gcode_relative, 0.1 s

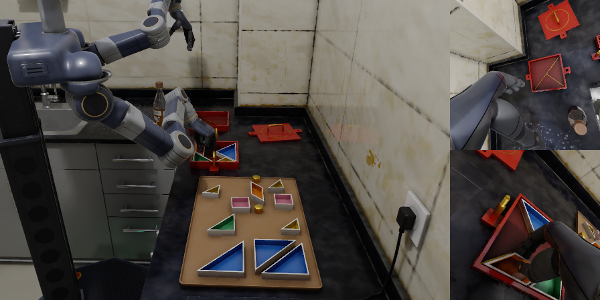R 497 46 26, -7 1 -100, 89 -45 -7, 7, tips 14 36 124, 23 57 125, 7 59 125, -10 42 57, -22 41 52. L 515 379 382, -38 0 -93, -93 0 38, 96, tips 15 12 123, 21 -106 124, 4 -106 125, -13 -107 122, -28 -104 102. Base. Camera 26 -1188 684, 37 81 -45, 91 -41 0

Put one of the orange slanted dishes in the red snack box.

T1 G91 G1 X0.3 Y0.4 Z3.2 A0.0 B0.0 C0.0 S8.3
T1 M100 (index) -0.1 1.1 -0.3
